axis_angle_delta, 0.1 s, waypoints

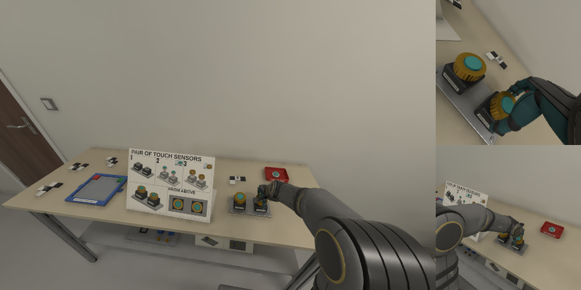R 480 24 72, -1 -1 -100, 100 10 -1, 63, tips 13 1 105, 18 77 105, 3 77 105. Base. Camera 28 171 660, 83 11 -55, 13 -99 0

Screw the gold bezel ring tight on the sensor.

position: 0.1 0.0 0.1; rotation: 0.02 -0.02 1.00 21.3; gripper: 6.4; thumb: 0.0 -0.1 0.0; index: 0.0 0.0 0.0; middle: 0.0 0.0 0.0
base: 0.0 0.0 0.0
